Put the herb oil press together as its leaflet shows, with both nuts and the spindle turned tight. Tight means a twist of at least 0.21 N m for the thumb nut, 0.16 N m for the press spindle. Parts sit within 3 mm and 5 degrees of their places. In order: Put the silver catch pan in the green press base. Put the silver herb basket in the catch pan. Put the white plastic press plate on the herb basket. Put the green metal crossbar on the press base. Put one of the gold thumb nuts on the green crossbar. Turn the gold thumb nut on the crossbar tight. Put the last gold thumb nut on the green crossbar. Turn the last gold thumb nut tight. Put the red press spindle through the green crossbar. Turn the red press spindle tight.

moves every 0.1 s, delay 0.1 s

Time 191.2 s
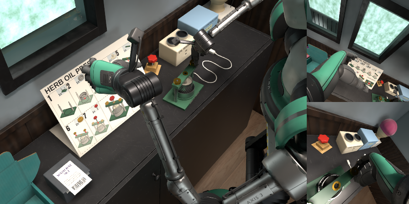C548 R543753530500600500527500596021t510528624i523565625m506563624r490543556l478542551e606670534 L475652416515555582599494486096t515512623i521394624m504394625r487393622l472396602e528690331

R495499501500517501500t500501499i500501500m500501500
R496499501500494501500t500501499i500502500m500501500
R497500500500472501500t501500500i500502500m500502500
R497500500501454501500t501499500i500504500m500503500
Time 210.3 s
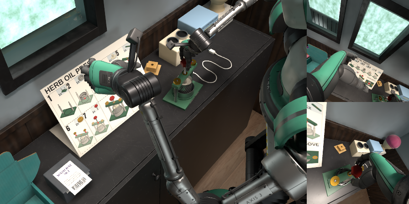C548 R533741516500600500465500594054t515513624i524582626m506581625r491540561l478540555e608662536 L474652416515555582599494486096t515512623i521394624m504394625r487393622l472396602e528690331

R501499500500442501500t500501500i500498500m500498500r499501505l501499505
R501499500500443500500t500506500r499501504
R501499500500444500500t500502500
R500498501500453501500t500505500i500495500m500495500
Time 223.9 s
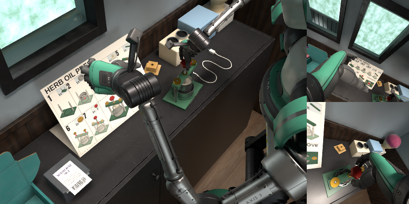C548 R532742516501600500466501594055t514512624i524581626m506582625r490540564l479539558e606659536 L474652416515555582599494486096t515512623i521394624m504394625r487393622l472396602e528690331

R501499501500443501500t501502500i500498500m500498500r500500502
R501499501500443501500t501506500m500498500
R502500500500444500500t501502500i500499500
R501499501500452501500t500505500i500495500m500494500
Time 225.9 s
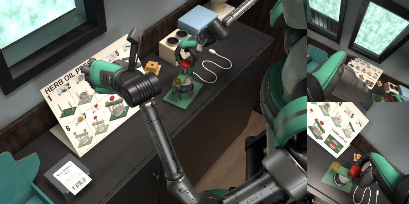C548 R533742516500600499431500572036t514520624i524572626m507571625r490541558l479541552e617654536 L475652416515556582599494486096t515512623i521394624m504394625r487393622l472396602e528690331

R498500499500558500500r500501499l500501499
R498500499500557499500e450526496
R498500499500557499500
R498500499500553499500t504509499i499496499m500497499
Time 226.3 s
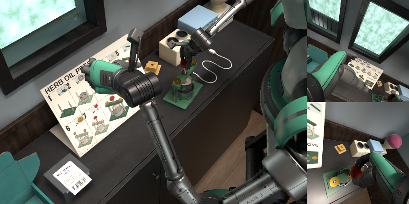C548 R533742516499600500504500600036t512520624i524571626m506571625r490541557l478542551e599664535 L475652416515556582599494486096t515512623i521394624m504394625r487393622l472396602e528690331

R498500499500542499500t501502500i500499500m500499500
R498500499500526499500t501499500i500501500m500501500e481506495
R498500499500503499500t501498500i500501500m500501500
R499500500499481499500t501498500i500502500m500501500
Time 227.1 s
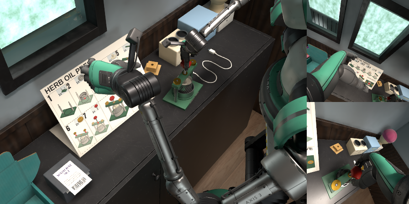C548 R532742516500600500478500598052t513513625i524580626m506580626r490540558l478541553e603662536 L474652416515555582599494486096t515512623i521394624m504394625r487393622l472396602e528690331

R501499500500443500500m500502500r500500504l500499503
R501500500500443500500t501503500i500499500r500500506l501498505
R501500500500443501500t501508499i500497499m500497499r500500503
R502500501500446501500t501504500i500497500m500496500r500500503
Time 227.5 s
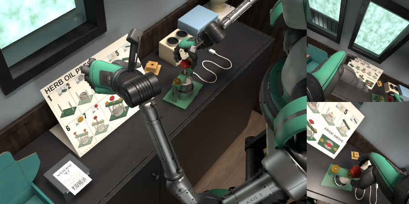C548 R533742516501600500415501552052t515515624i524581625m506582625r490540565l479539559e620651535 L474652416515555582599494486096t515512623i521394624m504394625r487393622l472396602e528690331

R501499502500457501500t500504500i500493500m500492500l500500501
R500499501499467501500t500503500i500495500
R500499501499472500500i500495500m500495500
R500499501499474500500t500503500i500495500m500495500
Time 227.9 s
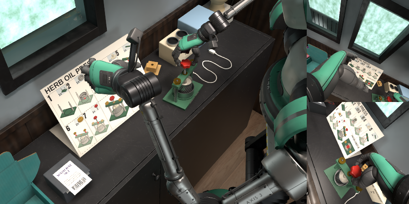C548 R533742516501600500400501502041t515519624i524575625m506574625r490540566l479539560e625646534 L474652416515555582599494486096t515512623i521394624m504394625r487393622l472396602e528690331

R499499501500475500500t500503500i500499500m500500499
R500500501500478501500t500502500i500499500m500499500
R500500500500491501500t500507499i499496499m500497499r500500498l500501498
R501500499500508500500t500511498i499493499m500494499r500500497l501500497e504502500
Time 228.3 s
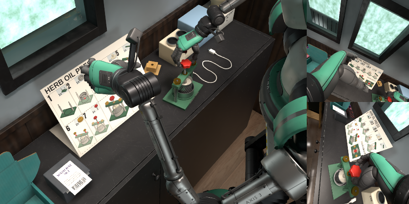C548 R533742517500600500403500475038t515520624i524574626m506573625r490540566l479539559e623645534 L474652416515555582599494486096t515512623i521394624m504394625r487393622l472396602e528690331

R501500498500520499500t500511498r500500497l501500497
R500500499500525500500t502512498i499491499m500493498r500500497l501501497
R500500499500527500500r500500497l501500497
R500499499500528500500t503512498r500500497l500500498e502511500
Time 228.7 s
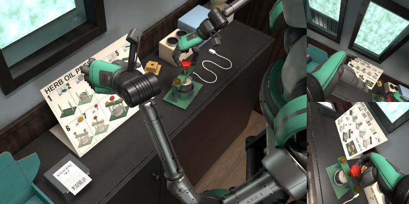C548 R533742516500600500400500506036t514521624i524573626m506572625r490540561l479540555e625646534 L474653416515555582599493486096t515512623i521394624m504394625r487393622l472396602e529690331

R500500499500533500500r500500497l500500498
R500500499500544500500
R500500499500553500500t504513498i499493499r500501498l500501498
R499500498500557500500
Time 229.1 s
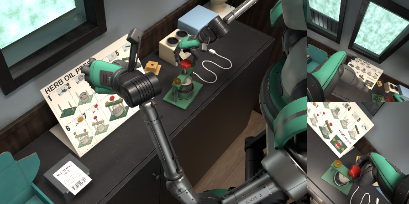C548 R533742516500600499420501560036t514521624i524572626m506571625r491540558l479540553e620652535 L474652416515555582599494486096t515512623i521394624m504394625r487393622l472396602e528690331

R498500498501557500500
R498500499501557499500r499501499l500501499e448523500
R498500499500557499500
R497500499500558499500
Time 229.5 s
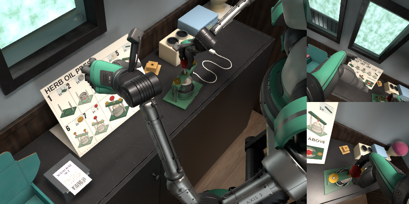C548 R533742516499600499487501599036t513520624i523572626m506571625r490541557l478541552e602661536 L475652416515555582599494486096t515512623i521394624m504394625r487393622l472396602e528690331

R497500499500552499500t503508499i500497499m500497499e459513492
R497499499500540499500t501501500i501500500m500499500
R497499500500525499500t501499500i500501500m500501500
R498500500500512499500t501498500i500501500m500501500
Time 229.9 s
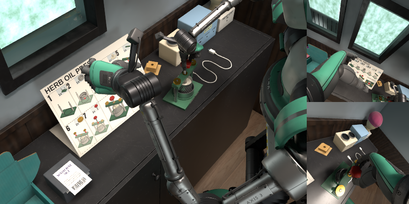C548 R533742516500600500544500590039t512519624i524573626m506573625r490541557l478541551e590665533 L474652416515556582599494486096t515512623i521394624m504394625r487393622l472396602e528690331

Rt501498500i499502500m500501500
Rt501498500i500503500m500501500
R501499499500500500500t501493500i500508500m500507500r501499502l501498502
Rt501494500m500509500r501497503l500499503
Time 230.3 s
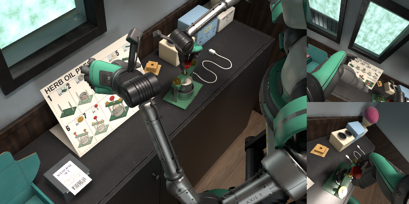C548 R532742516500600500546500589047t514515624i523577626m506576625r490541557l478541552e589666533 L474652416515555582599494486096t515512623i521394624m504394625r487393622l472396602e528690331

Rt501496500m500507500r500499506l500499503
Rm500502500l500501504
R500500500500496500500r500500503l501499505
R500500500500486500500t501500500r500500502
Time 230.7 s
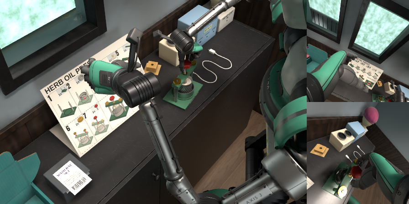C548 R532742516500600500545500589056t514511624i524582626m506582625r490540563l479540557e589666533 L474652416515555582599494486096t515512623i521394624m504394625r487393622l472396602e528690331

R500500500500473500500r500500502
R501500501500458500500l500500501
R501499501500448500500t500502500i500499500m500499500r500501502
R502499500500444501500t500506500i500497500m500497500r500501500l500500499
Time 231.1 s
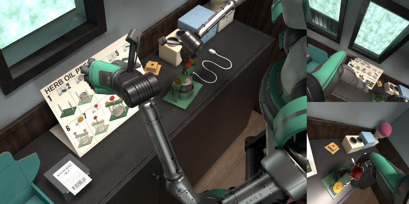C548 R532742516501600500494500600055t515512624i524582626m506582625r490540565l479539559e599662535 L474653416515555582599493486096t515512623i521394624m504394625r487393622l472396602e528690331

R501499500500443501500t500504500i500496500m500496500r500500501l500499500
R501500500500443501500t500508500i500491500m500491500l500500501
R500499501501449501500t500504500i500495500m500495500l500500501
R501499501500460501500t500499500i500494500m500495500
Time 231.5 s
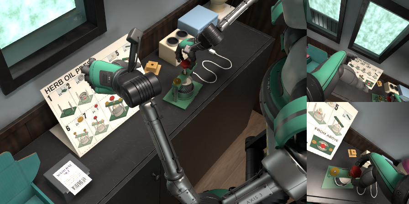C548 R533742516500600500426500567041t515518625i524574626m506574625r490540566l479539560e617654536 L474652416515555582599494486096t515512623i521394624m504394625r487393622l472396602e528690331

R500499501500479501500t500501500i500498500m500499500
R500500500500502500500t500507499i500496499m500497499r500501498l500500498
R500500499499524500500t501511498i499494498m500496498r500500497l501500497
R499500499499542500500t501508499i499495499m500497499r500500497
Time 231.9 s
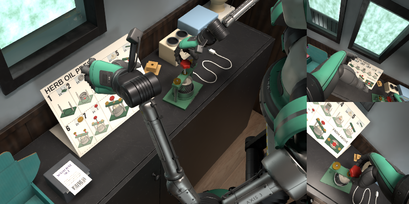C548 R533742516500600500423500563038t514520624i524573625m506573625r490540565l479539558e619653536 L474652416515555582599494486096t515512623i521394624m504394625r487393622l472396602e528690331

R499500500500552500500t502509499i499493499m500495499r500500497l501501497
R499500500500557500500t502510498i499492499r500500497e450521500
R499500499500558500500t502512498m500495499r500500497l500500498
R498499499500558499500t503513498m500495499r500500497l500500498
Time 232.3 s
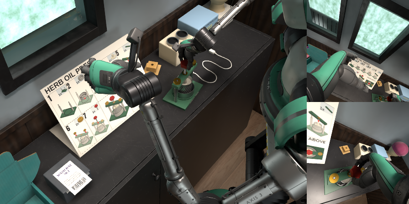C548 R533742516499600499488501599037t514519624i524572625m506572625r491540561l479540555e601661536 L474652416515556582599494486096t515512623i521394624m504394625r487393622l472396602e528690331

R499499499500552499500t502507499i500496499m500497499r500500499l500500499
R499499499500540499500t501501500i500499500m500499500r500500501l500500501
R499499499500521500500t501499500i500501500m500501500
R499499499500499500500t501498500i500502500m500501500
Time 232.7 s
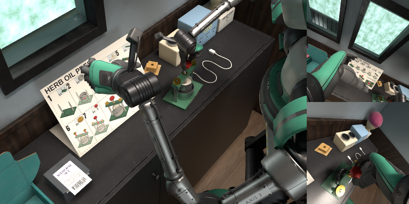C548 R533742516500600500542500591040t514519624i524573626m506573625r491540561l479540555e590665533 L474652416515556582599494486096t515512623i521394624m504394625r487393622l472396602e528690331

R500500500500477500500t501497500i500502500m500502500r500500501
R500500500500459500500t500497500i500502500m500502500
R500500500500448500500t500493500i500508500m500508500r500500502l500500502
R501500501501444500500t500495500m500507500
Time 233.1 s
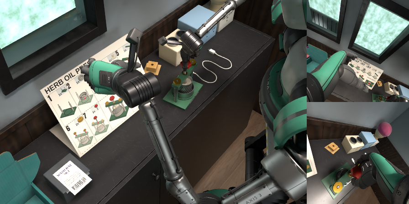C548 R532742516500600499494501600048t514515624i524577626m506577625r491540562l479539556e599662535 L474652416515555582599494486096t515512623i521394624m504394625r487393622l472396602e528690331

R501499501501443501500t501497500r500500502
R502500500500443501500r500500502l500500502
R501499500500443500500t501504500i499498500m500499500r499500503l500500502
R502500501500442500500t501509500i499496500m500496500r499501501l500500501
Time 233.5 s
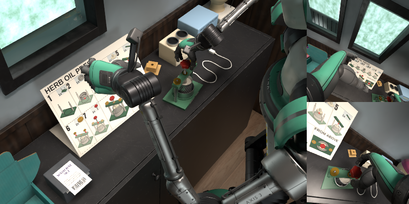C548 R533742516501600500424501565054t515513624i524582626m506582625r490540565l478539559e618654536 L474652416515555582599494486096t515512623i521394624m504394625r487393622l472396602e528690331

R501499501500448501500t500505500i500496500m500496500r500500501l500500501
R500499502499459501500t500504500i500495500m500491500
R499499502499469501500t500503500i500495500m500495500
R499499502499473501500i500494500m500495500
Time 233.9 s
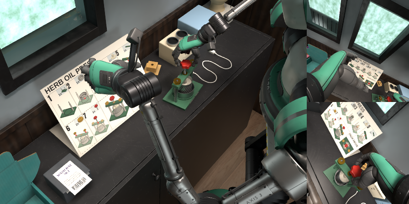C548 R533742516501600500400501509041t515519624i524575626m506574625r490540566l478539559e625648534 L474652416515555582599494486096t515512623i521394624m504394625r487393622l472396602e528690331

R500499501500474501500t500499500i500499500m500499500
R500499500500475500500t500504499i500498499m500497499r500500499l501500499
R500499500500480500500t500509499i500495499m500495499r500500497l501500497
R500500499500496500500t500512498i499493499m500494498
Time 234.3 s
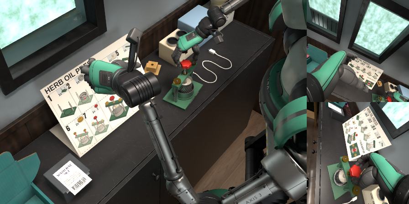C548 R533742517500600500403500476038t516520624i524575625m506572625r490540565l479539558e624646534 L474652416515555582599494486096t515512623i521394624m504394625r487393622l472396602e528690331

R501500499500513500500r500500497l501500497
R501500499500523500500t500513498i499492499m500494499r500500497
R501500499500526500500t502512498r500500497l500500498
R500500499500527500500t503512498m500493498r500500497l500500498
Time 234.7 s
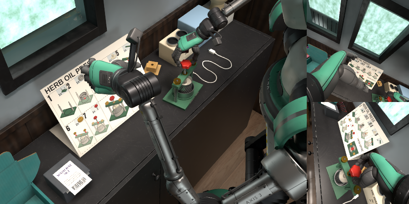C548 R533742516500600500400500501037t513521624i524574626m506572625r491540561l479540555e625647534 L474652416515555582599494486096t515512623i521394624m504394625r487393622l472396602e528690331

R500500499500528500500r500500497l500500498
R500500499500537500500
R500500499500548500500t504513497r499501498l500501498
R499500499500555500500
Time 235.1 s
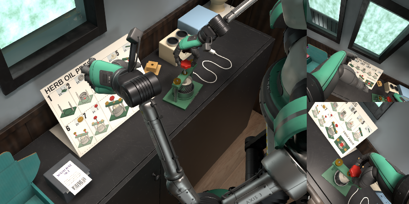C548 R533742516500600500413500550037t514521624i524573626m506571625r490540558l479540553e621651535 L474652416515556582599494486096t515512623i521394624m504394625r487393622l472396602e528690331

R498500499500557500500
R498500498500558500500t504513498r500502499l500501499e452526502
R498500498500558500500
R498500499500557499500
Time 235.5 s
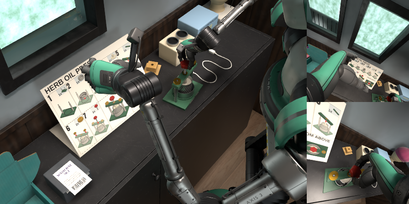C548 R533742516499600499476500597037t514520624i523572625m506570625r490542557l478541551e604661536 L475652416515556582599494486096t515512623i521394624m504394625r487393622l472396602e528690331

R498500499500556499500t504512498i500495499m500496499
R497500499500547498500t502505500i500498500m500498500
R497500499500534499500t501500500i500501500m500501500e476508494
R498500499499512499500t501499500i500501500
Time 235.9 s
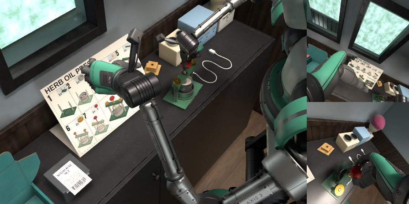C548 R533742516499600501540500592039t513519624i524573626m506572625r490542556l478541551e591667533 L474652416515555582599494486096t515512623i521394624m504394625r487393622l472396602e528690331

R500500499499490499500t501498500i500502500m500501500
R501500500500468499500t501498500i500503500m500501500
R501500500500453500500t500496500i500505500m500504500r500499501l500500501
R501499500500446500500t500493500i500507500m500509500r500499504
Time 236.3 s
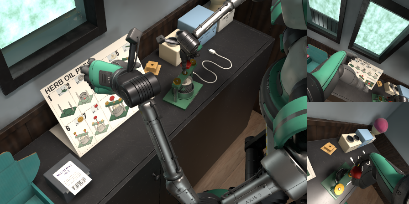C548 R532743516500600500505500600045t514516624i524577626m506575625r490542557l478541551e597664535 L474652416515555582599494486096t515512623i521394624m504394625r487393622l472396602e528690331

R501500500500444500500t501495500m500508500l501498505
R501500500500443500500m500504500r500501505l500499503
R502500500500443500500t501502500i500498500m500498500r500499506l501498506
R502499500500443500500t501506500
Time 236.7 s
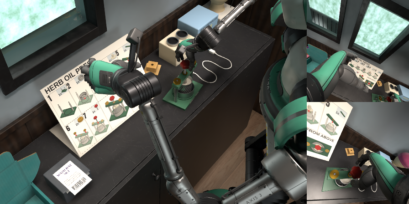C548 R532743516501600500432500574054t515512624i524581626m506582625r490541563l478540556e615655536 L474652416515555582599494486096t515512623i521394624m504394625r487393622l472396602e528690331

R501500501500443500500t500502500i500499500m500499500r500499503
R501499501499452501500t500505500i500495500m500495500
R500499501499464501500t500504500i500495500
R500499501499472501500t500504500i500494500m500495500
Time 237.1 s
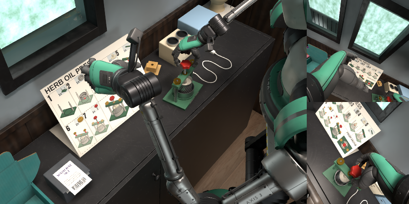C548 R533743516501600500401501515044t515518624i524576626m506576625r490540566l479539559e625648534 L474652416515555582599494486096t515512623i521394624m504394625r487393622l472396602e528690331

R500500502499473500500t500504500i500494500m500495500
R500499502500474500500t500504500i500499500m500495500
R499499501500476501500t499500500i500498500m500499500
R500499500500485501500t500504499i499495499m500499499r500500499
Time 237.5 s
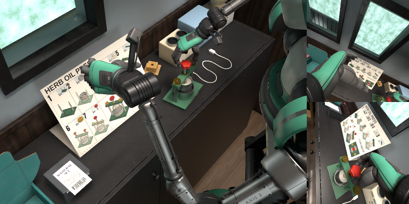C548 R533742517501600500402501479039t515520625i524575626m506573626r490540566l479539559e624646534 L474653416515555582599494486096t515512623i521394624m504394625r487393622l472396602e528690331

R501500499500502500500t500509498i499492498m500497498r500500497l500501498
R501500499500515500500t501512497i499492498m500495498l501500497
R501500499500523500500t501511498r500500497l501500497
R501500499500525500500t503512498i499491499m500494499r500500497l501500498
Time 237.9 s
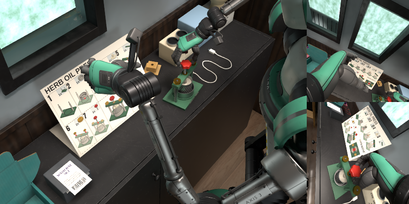C548 R533743516500600500400500492036t514522624i524574625m506572625r490540563l479539556e624646534 L474652416515555582599494486096t515512623i521394624m504394625r487393622l472396602e528690331

R500499499500527500500r500500497l500500498
R500500499500528500500r500500497l500500498
R500500499500536500500r500500497l500500498
R500500499500547500500
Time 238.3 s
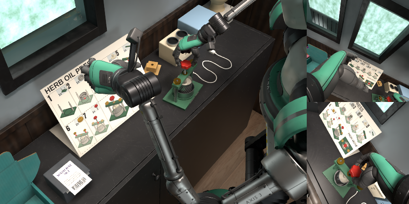C548 R533743517500600500406500534036t514521624i524573626m506571625r491540559l479539554e623649535 L474652416515556582599494486096t515512623i521394624m504394625r487393622l472396602e528690331

R499500498500555500500m500496499r500501498l500501498
R498500498500558500500
R498500499500558500500
R498500499500557499500t505513498r499501499l500501499e452526498
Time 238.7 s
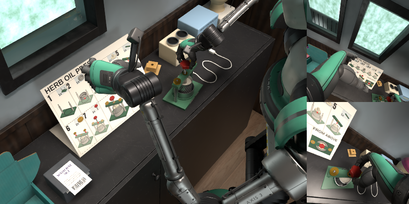C548 R533743516499600499457500590036t513520624i524572626m506571625r491541557l479540552e609659536 L475652416515556582599494486096t515512623i521394624m504394625r487393622l472396602e528690331

R498500499500557499500
R498500499500556499500t505512498i499494499m500497499
R498500499500547499500t502505500i500498500m500499500
R498500499500535499500t500499500i500501500m500501500r501499501l500499501
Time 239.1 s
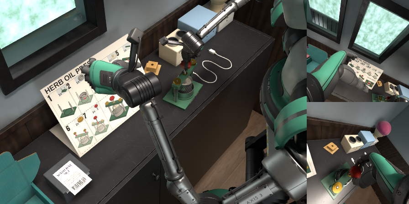C548 R533743516499600500530500595037t512520624i523572626m506571625r490541557l478541551e594667533 L474652416515555582599494486096t515512623i521394624m504394625r487393622l472396602e528690331

R498500500499520499500i500501500m500501500
R499500499499508499500t501498500i500502500m500501500
Rt501498500i500502500m500501500
Rt501496500i500505500m500504500
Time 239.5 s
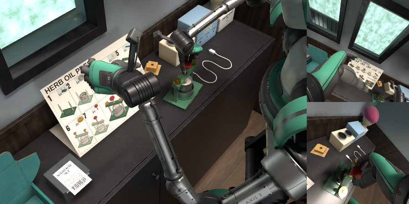C548 R532743516500600500547500588042t513517624i524574626m506574625r491540558l478540552e590669532 L474652416515556582599494486096t515512623i521394624m504394625r487393622l472396602e528690331

Rt501493500i500508500m500509500r499500503l500500502
Rt502495500r499499504l501499505
Rm501504500
Rr500501504l500500503
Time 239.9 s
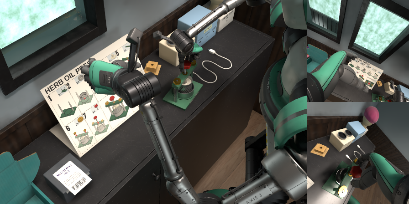C548 R532743516500600500546500589056t514512624i524582626m506582625r490539561l479539556e590669532 L474652416515555582599494486096t515512623i521394624m504394625r487393622l472396602e528690331

R501500501500497500500r500501504l500500503
R500500501500488500500l500500502e505493503
R500500500500475500500r500500502
R500499500500459500500l500500501
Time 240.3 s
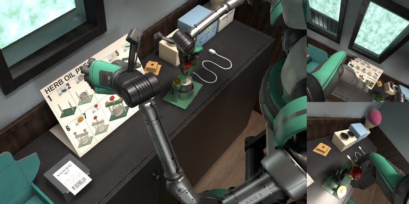C548 R532743516500600500531500595056t515511624i524582626m507582625r490540565l478539559e592667533 L474652416515555582599494486096t515512623i521394624m504394625r487393622l472396602e528690331

R501499500500448500500
R501499500500444501500
R501500500500443501500
R502500500501443501500
